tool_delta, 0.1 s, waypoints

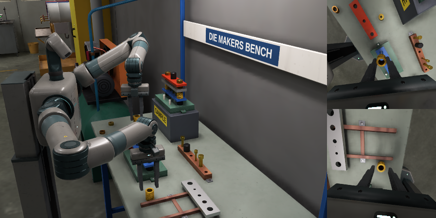R -77 765 1123, 0 100 0, -96 0 -27, 52. L -145 613 1472, 0 100 0, 100 0 -1, 35. Base. Camera 832, -1 36 93, 100 2 0

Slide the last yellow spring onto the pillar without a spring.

R500499515 L499500515500500500490 B501500500
